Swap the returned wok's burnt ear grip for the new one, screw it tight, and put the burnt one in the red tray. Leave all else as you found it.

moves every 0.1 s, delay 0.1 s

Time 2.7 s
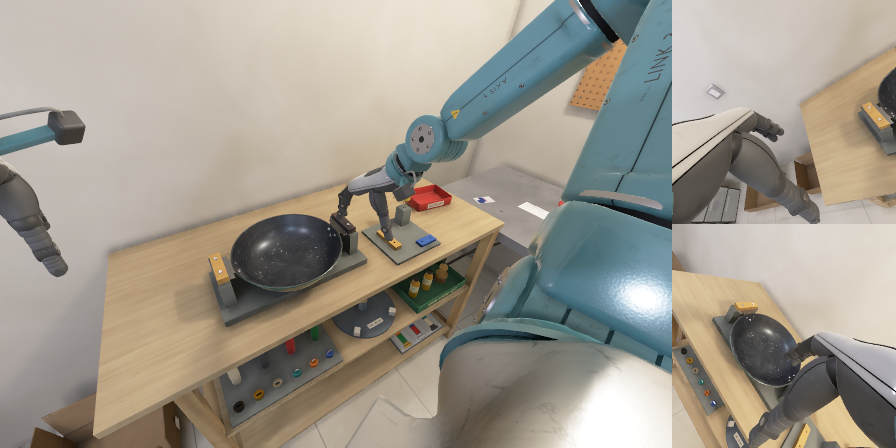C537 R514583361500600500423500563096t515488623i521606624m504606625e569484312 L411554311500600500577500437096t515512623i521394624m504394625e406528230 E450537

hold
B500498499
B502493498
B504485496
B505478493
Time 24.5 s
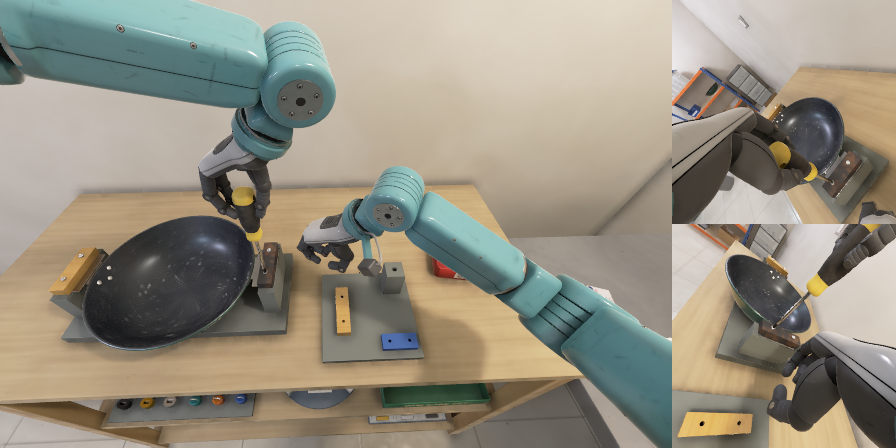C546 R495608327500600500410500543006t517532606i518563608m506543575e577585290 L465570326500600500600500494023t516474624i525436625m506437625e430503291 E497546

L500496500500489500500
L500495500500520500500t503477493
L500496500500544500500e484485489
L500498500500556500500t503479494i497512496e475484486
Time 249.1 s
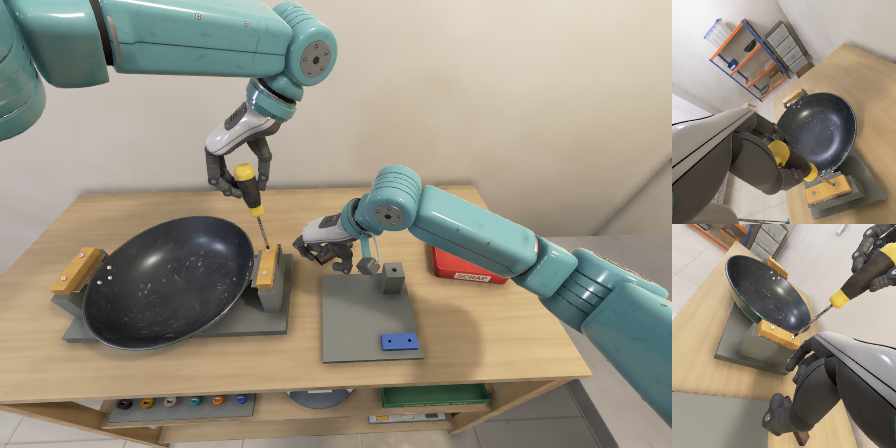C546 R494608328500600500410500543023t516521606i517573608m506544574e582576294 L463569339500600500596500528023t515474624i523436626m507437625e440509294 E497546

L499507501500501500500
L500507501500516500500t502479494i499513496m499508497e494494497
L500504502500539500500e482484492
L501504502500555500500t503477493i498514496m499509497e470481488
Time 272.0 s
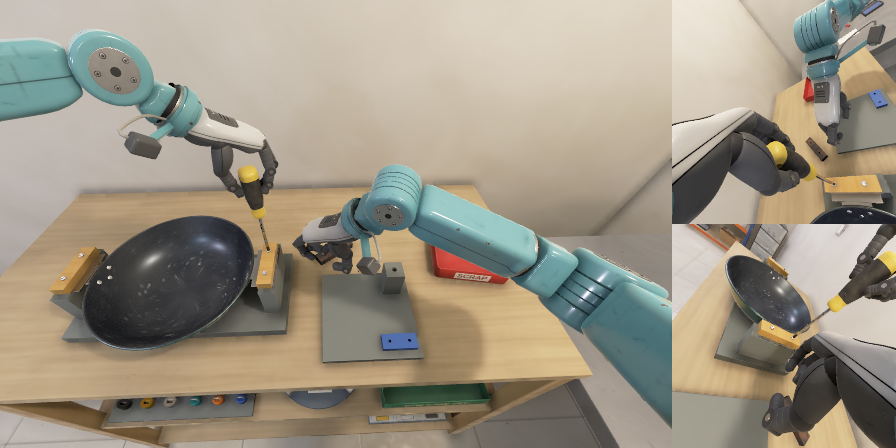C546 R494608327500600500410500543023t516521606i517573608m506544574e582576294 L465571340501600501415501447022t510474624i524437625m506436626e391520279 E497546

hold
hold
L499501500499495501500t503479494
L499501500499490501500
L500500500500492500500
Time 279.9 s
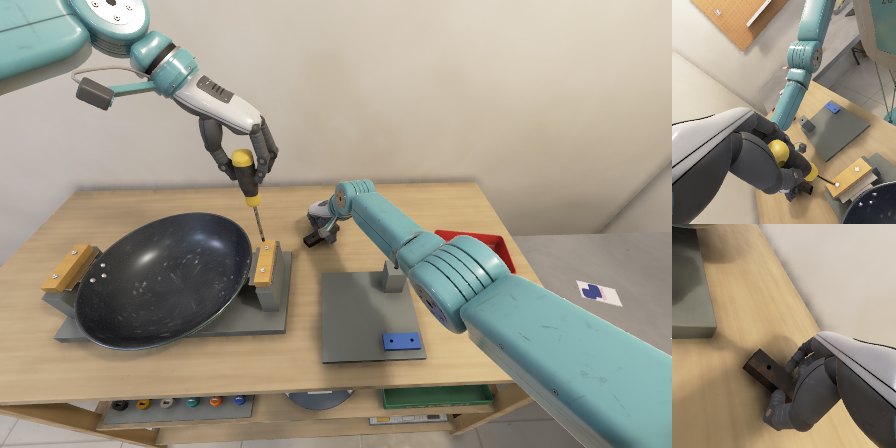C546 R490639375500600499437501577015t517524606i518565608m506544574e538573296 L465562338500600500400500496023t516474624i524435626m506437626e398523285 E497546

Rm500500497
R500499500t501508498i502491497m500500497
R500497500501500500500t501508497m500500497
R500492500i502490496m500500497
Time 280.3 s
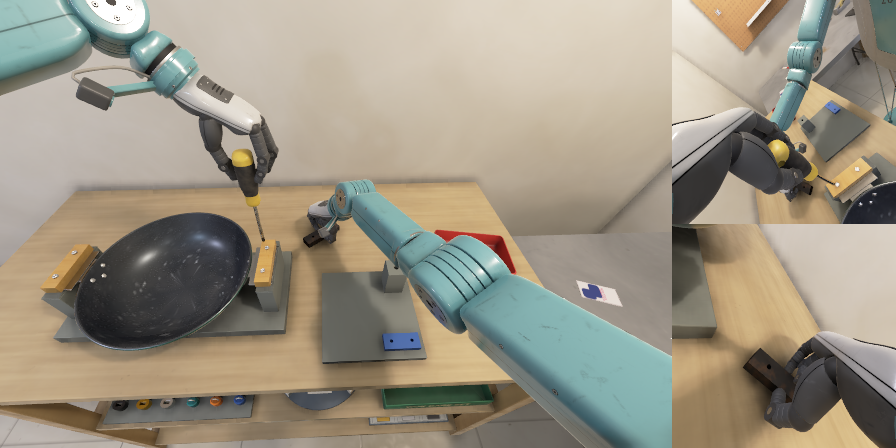C546 R490639375500600499437500577013t517526607i518565608m507544570e538573296 L465562338500600500400500496023t516474624i524435626m506437626e398523285 E497546

R501482500m500500497e514506501
R500469500e520501505
R501457500m500500497e525495509
R507450498500501500500e529491511
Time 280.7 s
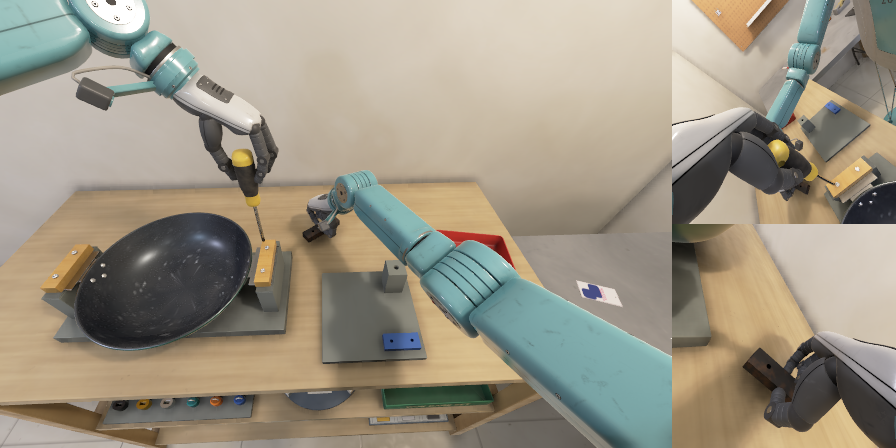C546 R490631375500600500437500577013t518527607i518565608m507544566e543575296 L465562338500600500400500496023t516474624i524435626m506437626e398523285 E497546

R520448495e537494508
R536454491500502500500m500501498
R552471488499503500500
R562487486499504500500 L503499499
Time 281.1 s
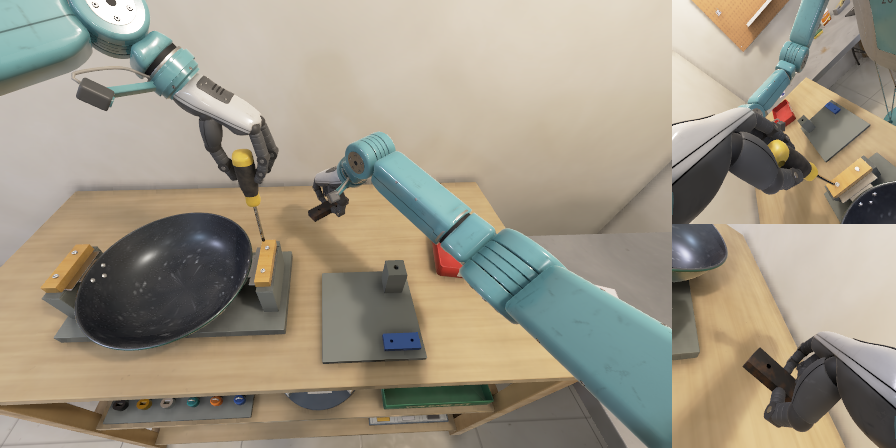C546 R498611373501600501438499578013t518527607i518565608m507544564e559574299 L465562338500600500400500496023t516474624i524435626m506437626e398523285 E497546

R566496486499504501500e551517482 L511499499
R567499486499504501500 L520500499
R568500486500505500500 L528501498
R567500486500505499500 L534500498
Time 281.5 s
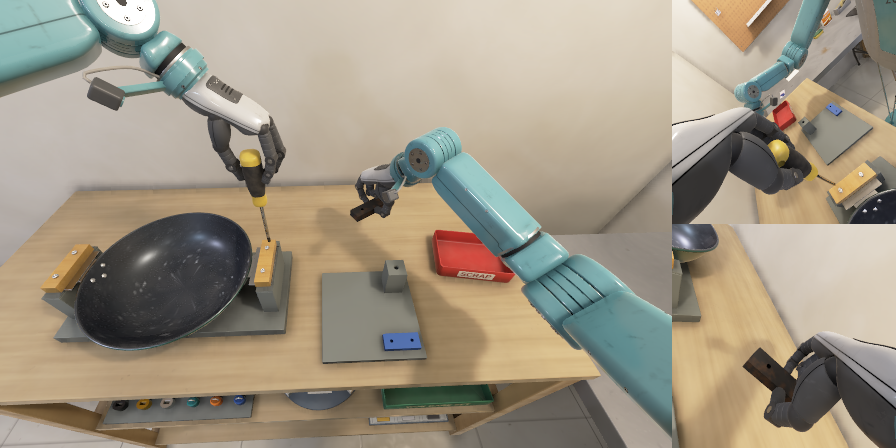C546 R521607368500600501442499581013t518527607i518565608m507545563e580580292 L468562338500600500400500496023t516474624i524435626m506437626e400522286 E497546

R566500485499504500500 L542500497e524495512
R566500485499504500500 L548501497e530493513
R566500485500504500500 L553501496e534494513
R565501485500504500500 L556500496e540494513
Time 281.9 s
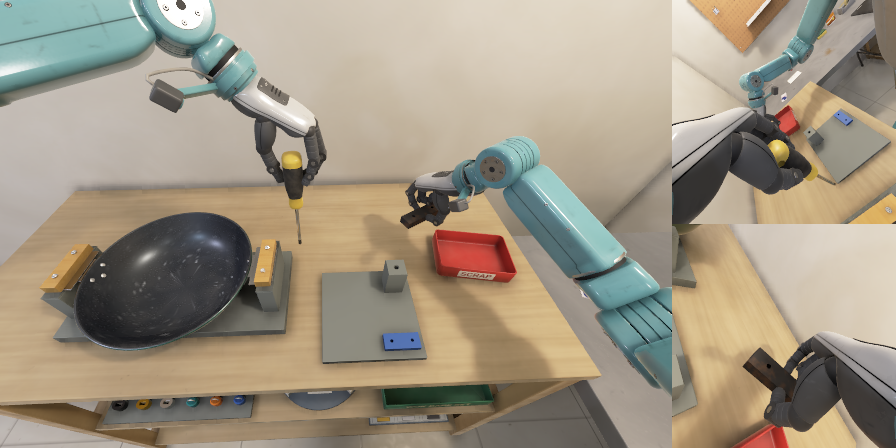C546 R552607361500600500448500585013t518527607i518565608m507545563e600581281 L486562337500600500400500496023t516474624i524435626m506437626e410520291 E497546

R563506485499504500500 L556501496e544495512
R555515488499504500500 L556500497e545496510
R536531492e512500486 L556501496500499499500e547499507
R517540496e502509486 L554503496e547501504
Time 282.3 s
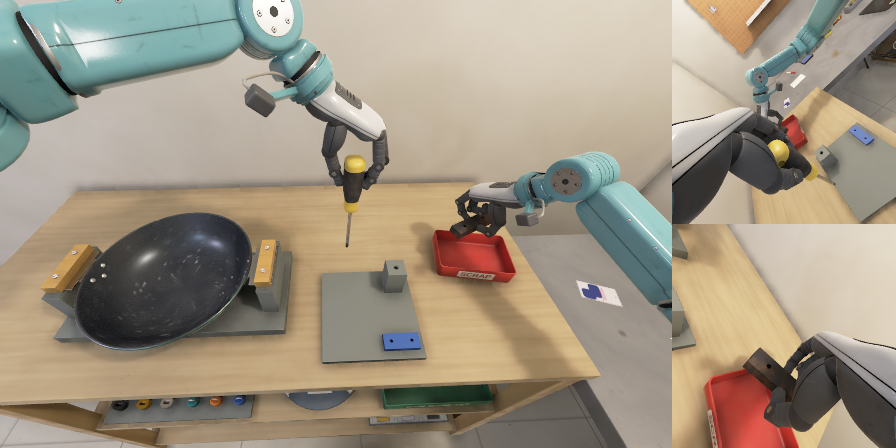C546 R578610355500600500453500588013t518527607i518565608m507545563e614578269 L510562335500600500400500496023t516474624i524435626m506437626e428518296 E497546

R506536499 L549507497
R501526500 L539514498e536514503
R500512500 L524521498e521519504
L511525499e507517503
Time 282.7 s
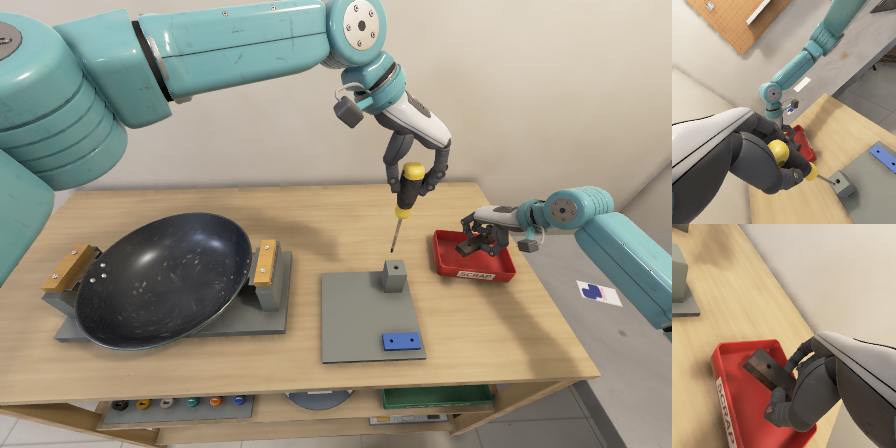C546 R583624354500600500454500589013t518527607i518565608m507545563e614582265 L530565334500600500400500496023t516474624i524435626m506437626e446521298 E497546

L503522500
L501516500
R500500500
hold
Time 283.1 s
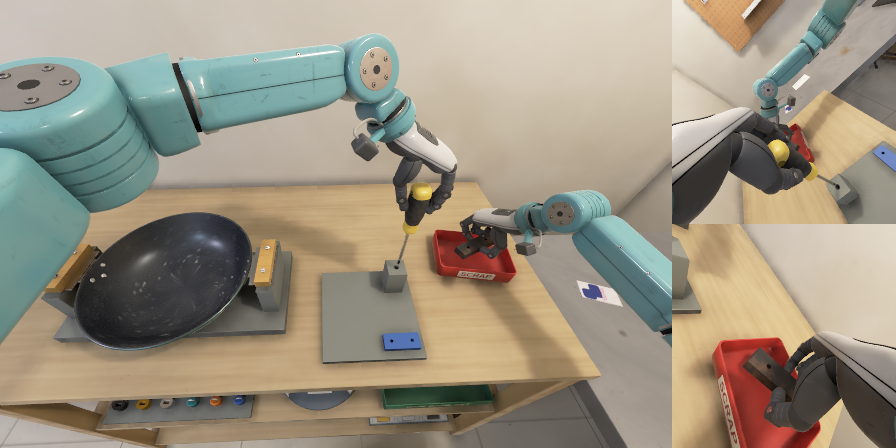C546 R583625354500600500454500589013t518527607i518565608m507545563e614582265 L533574334500600500400500495023t516474624i524435626m506437626e448527299 E497546

hold
R500501500 L500500500
R500503500 L499502500
R500505500 L499503500
R500506500 L499504500e501506502
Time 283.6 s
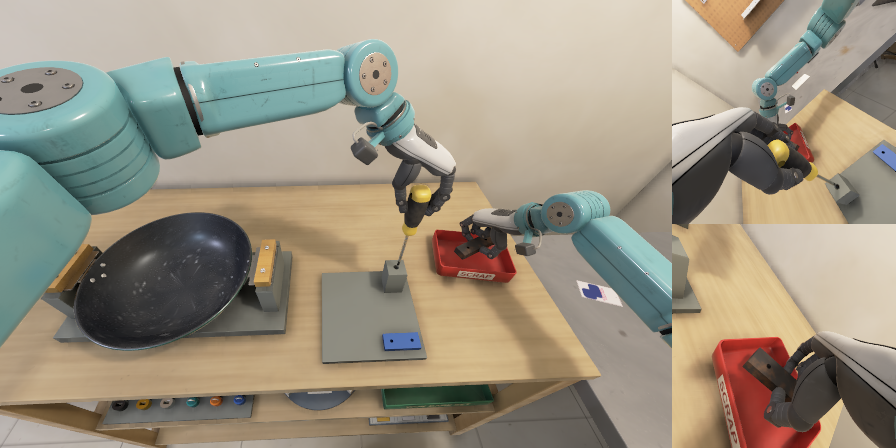C546 R583626354500600500454500589013t518527607i518565608m507545563e613582265 L533575334500600500400500496023t516474624i524435626m506437626e448527299 E497546

R500506500 L499504500e500509502
R500506500 L499504500
R500506501 L500505500
R500505501 L500505500
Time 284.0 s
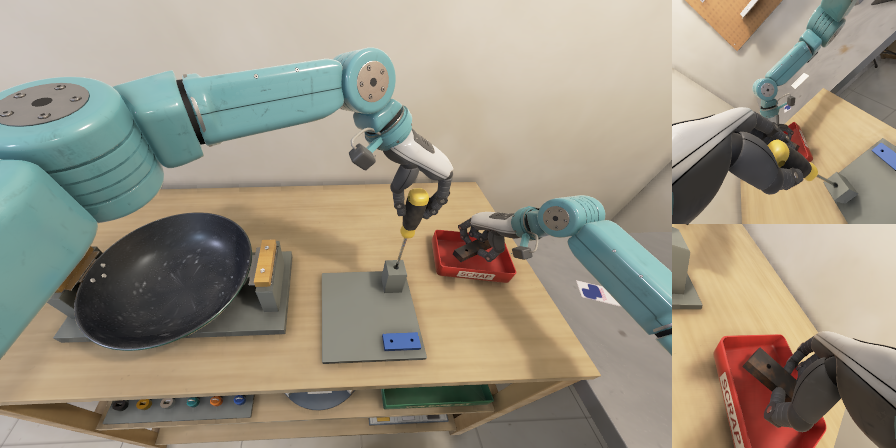C546 R583628354500600500454500589013t518527607i518565608m507545563e613583264 L533577334500600500400500496023t516474624i524435626m506437626e447530299 E497546

R500504500 L500506500
R500504500 L500506500
R500504500 L500506500
R500503500 L500505500
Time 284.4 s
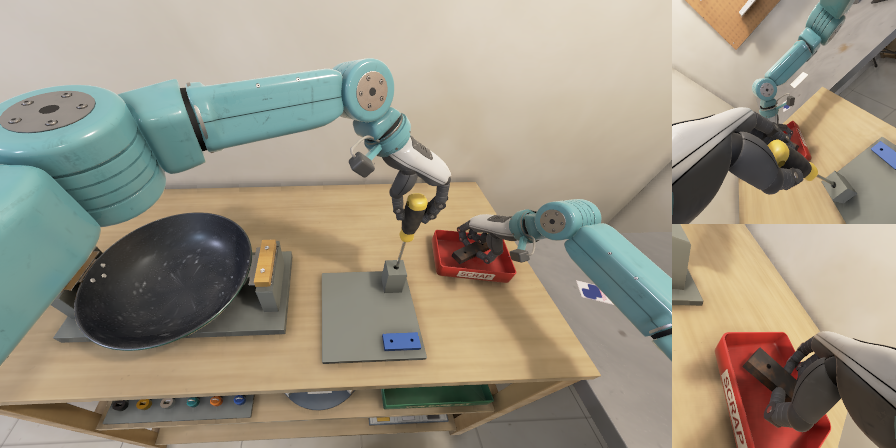C546 R583630354500600500454500589013t518527607i518565608m507545563e612584265 L533580334500600500400500496023t516474624i524435626m506437626e447531299 E497546

R500503500 L500505500
R500503500 L499506500
R500503500 L499506500t501480494
R500503500 L499506500
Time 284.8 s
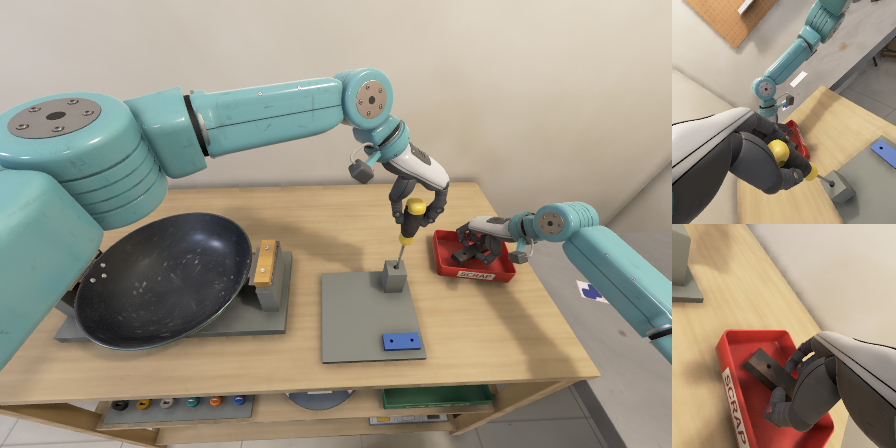C546 R583632354500600500454500589013t518527607i518565608m507545563e612584264 L533582334501600500400501496023t516474624i524435626m506437626e447533300 E497546

R500502500 L500505500
R500502500 L500505500
R500503500 L500506500
R500503500 L499506500
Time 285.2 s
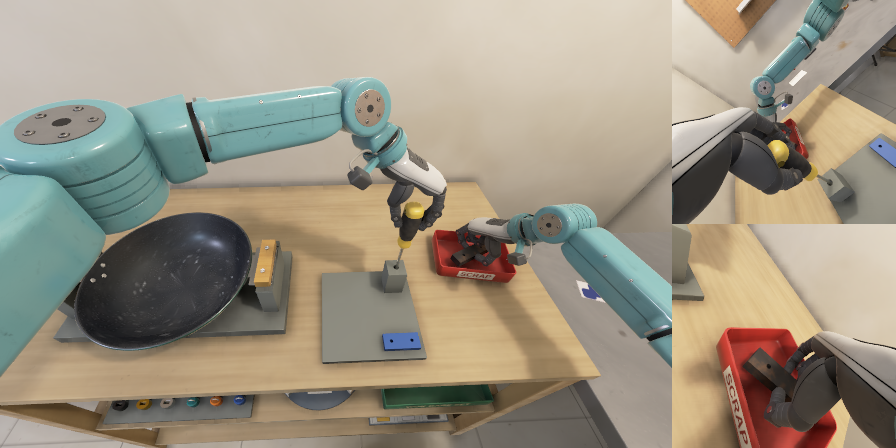C546 R583633354500600500454500589013t518527607i518565608m507545563e612585264 L533584334501600500400501495023t515474624i524435626m506437626e447534300 E497546

R500503500 L499506500
R500503500 L500505500
R500503500 L500505499
R500503500 L500505499
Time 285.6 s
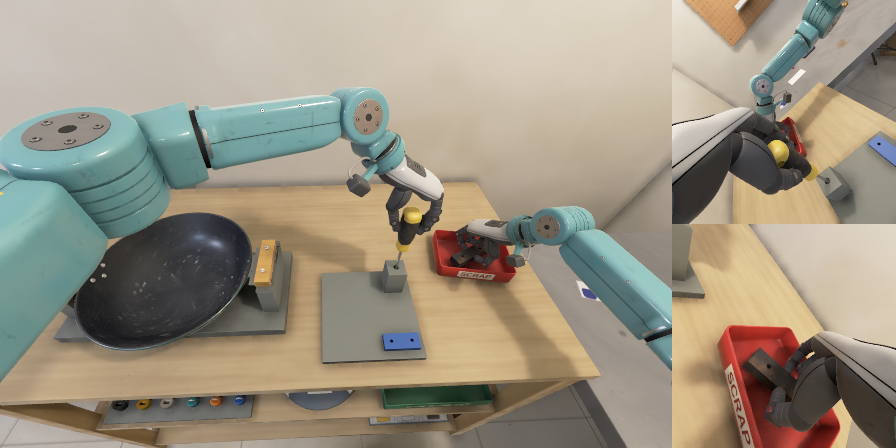C546 R583634355500600500453500589013t518527607i518565608m507545563e611585264 L532587334500600500400500495023t515474624i524435626m506437626e447536300 E497546

R500503500 L500506500
R500503500 L500506500e502508501
R500502500 L500506500e500509500
R500502500 L499506500e501507501
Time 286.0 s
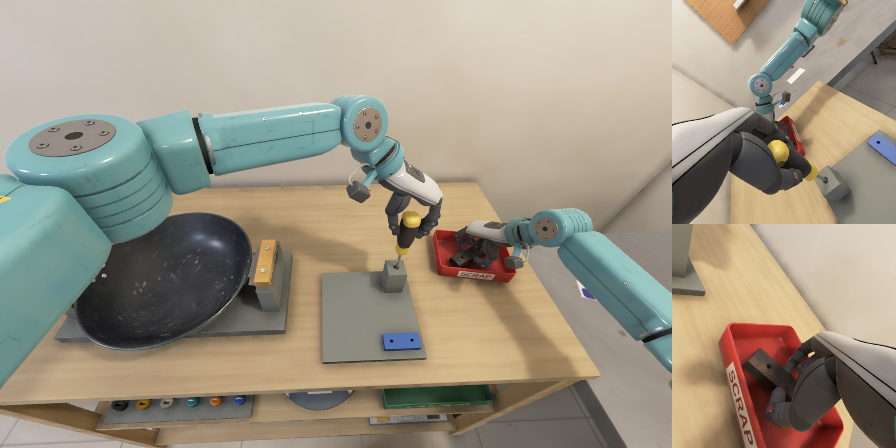C546 R583635355500600500454500589013t518527607i518565608m507545563e611585264 L532590334500600500400500496023t515474624i524435626m506437626e447538300 E497546

R500503500 L499505500
R500503500 L499505500
R500503500 L500505500
R500503500 L500506500
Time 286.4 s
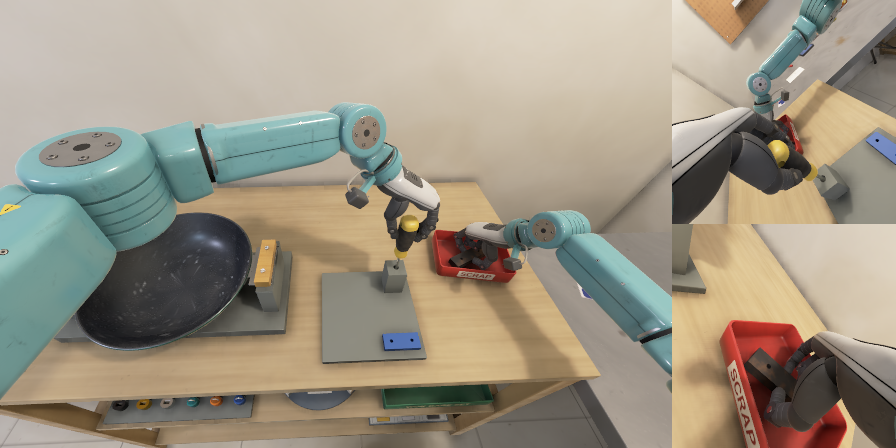C546 R583637355500600500454500589013t518527607i518565608m507545563e610586264 L532592334501600500400501495023t515474624i524435626m506437626e446540300 E497546

R500503500 L500506500
L500504500
L500502500
hold
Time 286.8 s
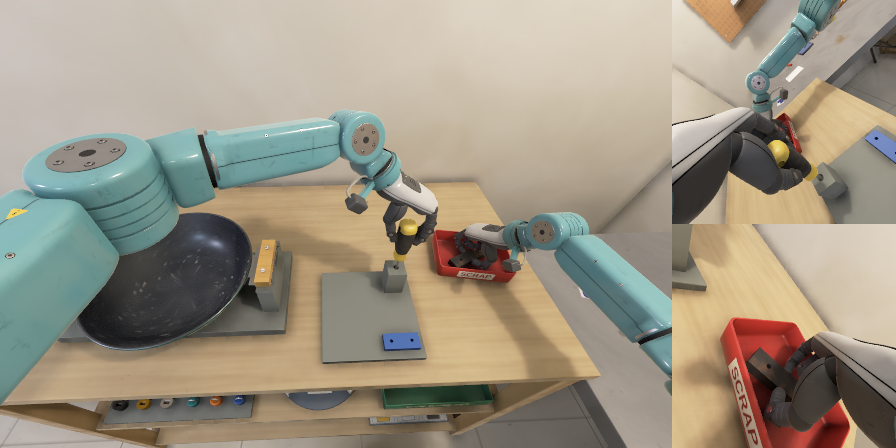C546 R583638355500600500454500589013t518527607i518565608m507545563e610586264 L532594334501600500400501495023t515474624i524435626m506437626e446542300 E497546

hold
Rt500507498 Li498512497
R500501500t500503498i500495498 Lt501491498i499506499m500504499
Rt500499500i500500501 Lt500501500i500500499m500500501
Ri500501500 Li500499500m500499500
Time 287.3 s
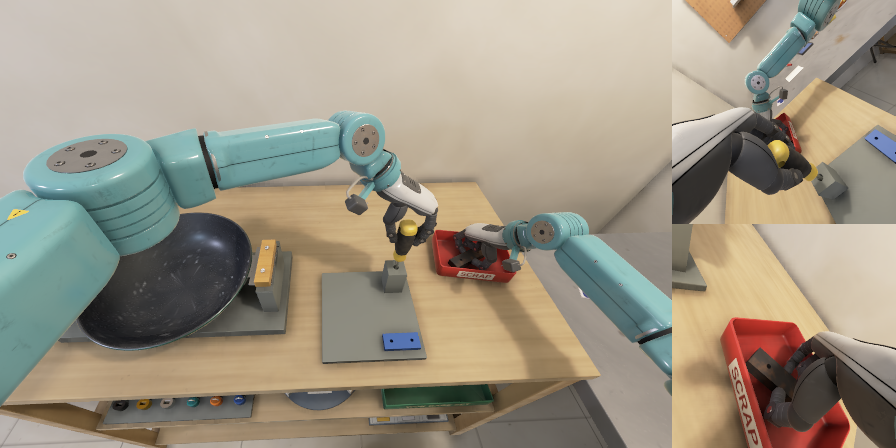C546 R583638355500600500454500589013t518527607i518566608m507545563e610586264 L532595334501600500400501495024t515474625i524435626m506436626e446542300 E497546

Rt500498500i500502500 Lt500501500i500498500m500498500
Rt500497500i500502499 Lt500501500i500498500m500498499
Rt500496500i500503500 Lt500503500i500497500m500497500
Ri500503500m500500501 Lt500507500i500492500m500490500
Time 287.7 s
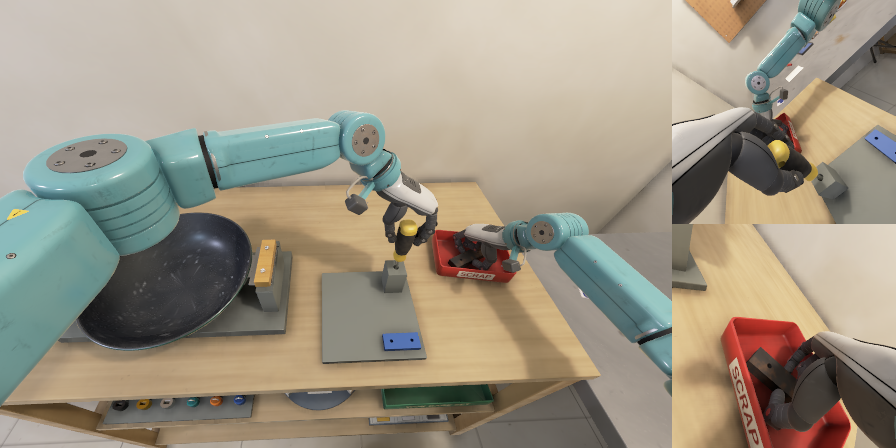C546 R583638355500600500454500589016t518525607i518568608m507545563e610586264 L532595334501600500400501495028t515476625i524433626m506434626e446542300 E497546

Rt499500500i499503500m500499505 Lt500510500i500488500m500487500
Ri499501499m500498507 Lt500507500
Rm500499507
Rm500500506
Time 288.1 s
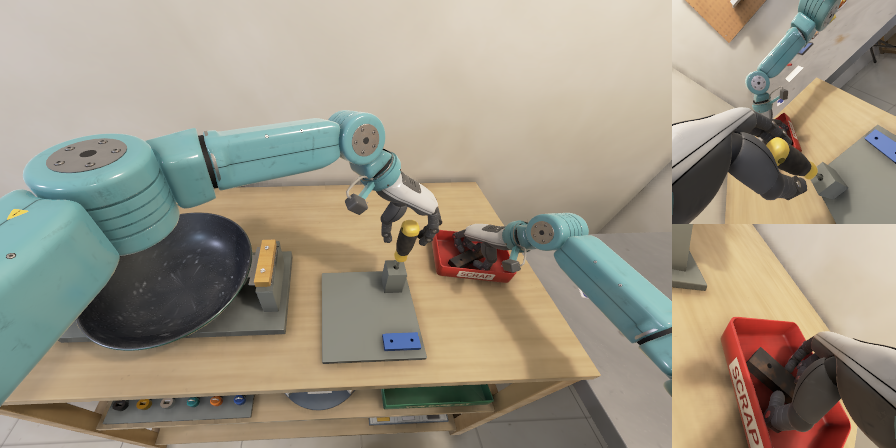C546 R583638355500600500454500589019t517523607i517571608m507543568e610586264 L532594334500600500400500495049t515485625i524421626m506422626e446542300 E497546

hold
Rm500500503
hold
R500494500 L500495500
R500485500 L500487500
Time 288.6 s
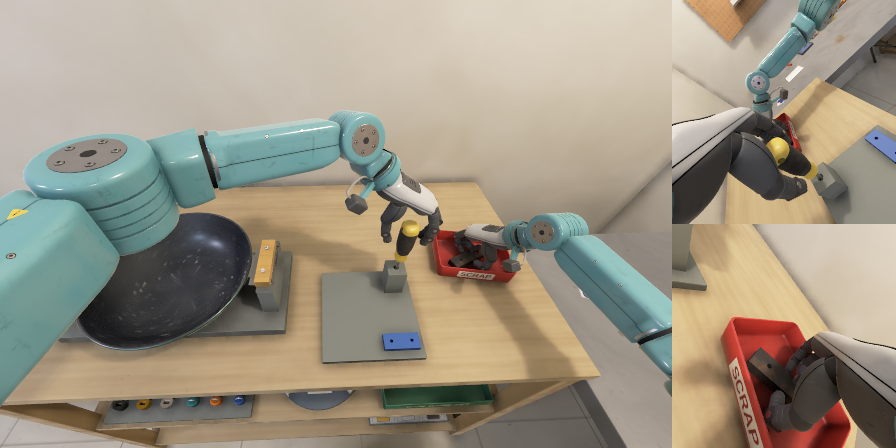C546 R583638355500600500454500589019t517523607i517570608m507543574e610586264 L532594334500600500400500495050t515486625i524420626m506421626e446542300 E497546

R500474501 L500477500
R500466500 L500469499
R501459500 L500463497
R501456499 L500460494
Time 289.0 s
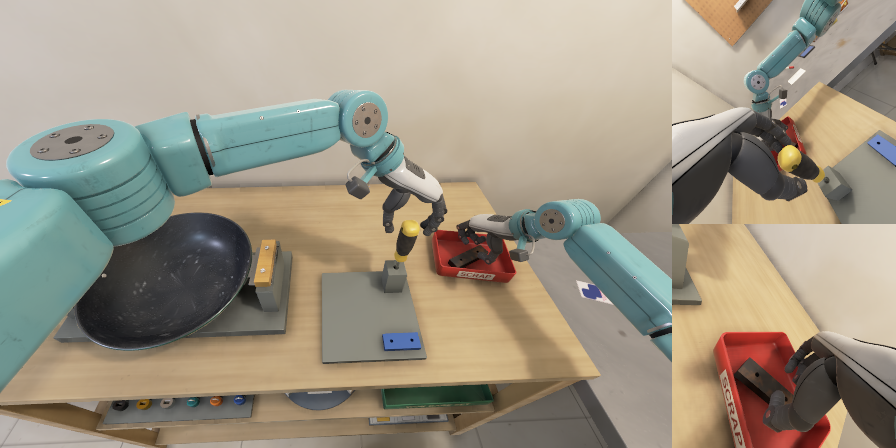C546 R583628355500600500454500589018t517523607i517570608m507543574e613583265 L532586334500600500400500495050t515486625i524420626m506421626e446537300 E497546

R500459492 L500465486e495477499
R500466482 L501475476e490477498
R501475477500500500500 L501484473
R501483478 L501488477
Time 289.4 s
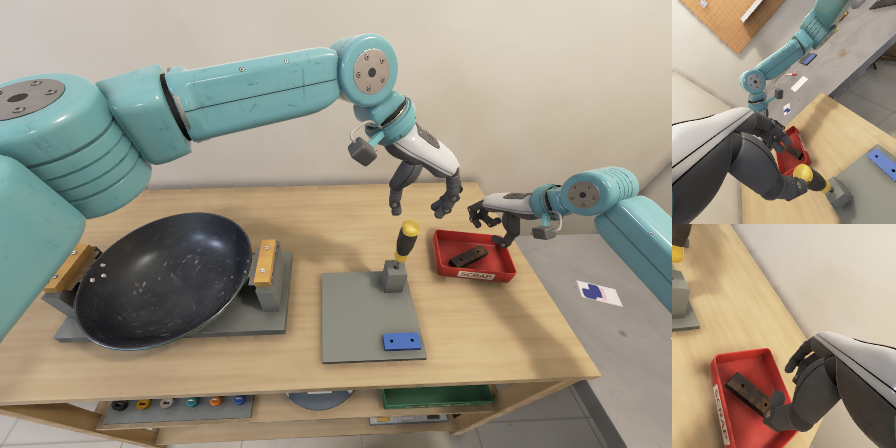C546 R583611351500600500454500589018t517523607i517570607m507543574e618577264 L532572328500600500400500496050t515486625i524420626m506421626e444528299 E497546

R500491485 L500493485
L500497494
hold
R500500500
